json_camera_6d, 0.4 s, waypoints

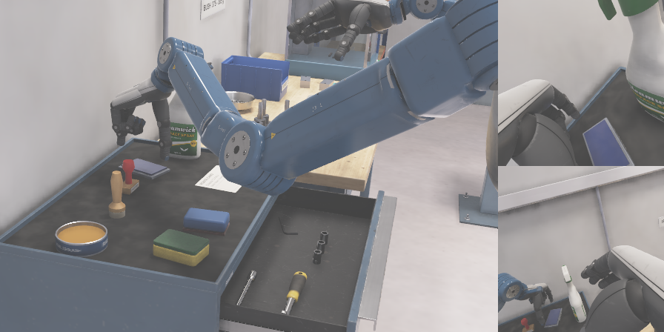R 164 -302 1715, -72 66 -21, -62 -48 61, 136, tips 21 -15 175, 30 148 177, 6 149 178, -18 150 173, -40 147 146. L -264 -51 1746, -8 93 37, 84 26 -48, 81, tips 22 3 177, 22 -136 178, 9 -62 105, -14 -57 94, -31 -55 84. Camera 1631, 5 -93 -36
{"right": {"position": [0.164, -0.302, 1.715], "rotation": [-0.306, -0.571, -0.762, -0.625, -0.484, 0.613], "gripper": 0.136, "thumb": [0.021, -0.015, 0.175], "index": [0.030, 0.148, 0.177], "middle": [0.006, 0.149, 0.178], "ring": [-0.018, 0.150, 0.173], "little": [-0.040, 0.147, 0.146]}, "left": {"position": [-0.264, -0.051, 1.746], "rotation": [0.542, -0.273, 0.795, 0.837, 0.260, -0.481], "gripper": 0.081, "thumb": [0.022, 0.003, 0.177], "index": [0.022, -0.136, 0.178], "middle": [0.009, -0.062, 0.105], "ring": [-0.014, -0.057, 0.094], "little": [-0.031, -0.055, 0.084]}}

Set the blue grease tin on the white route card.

{"right": {"position": [0.164, -0.302, 1.715], "rotation": [-0.306, -0.570, -0.763, -0.624, -0.485, 0.613], "gripper": 0.136, "thumb": [0.021, -0.015, 0.175], "index": [0.030, 0.148, 0.177], "middle": [0.006, 0.149, 0.178], "ring": [-0.018, 0.150, 0.173], "little": [-0.040, 0.147, 0.146]}, "left": {"position": [-0.275, -0.064, 1.650], "rotation": [0.547, -0.185, 0.816, 0.829, 0.257, -0.497], "gripper": 0.071, "thumb": [0.022, -0.006, 0.178], "index": [0.022, -0.128, 0.180], "middle": [0.009, -0.062, 0.102], "ring": [-0.014, -0.057, 0.090], "little": [-0.030, -0.056, 0.082]}}
